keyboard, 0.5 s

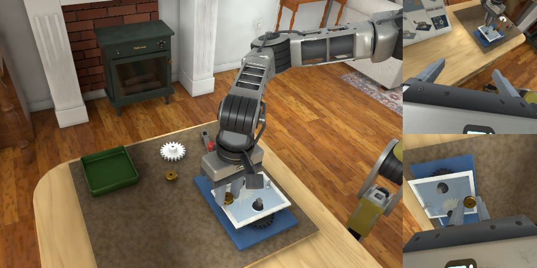R 76 527 434, 0 100 0, -85 0 -53, 27. L 454 345 250, -73 67 16, 25 4 97, 110. Base. Camera 601, 3 64 77, 100 -4 0

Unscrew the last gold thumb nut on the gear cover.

R> q57 x26
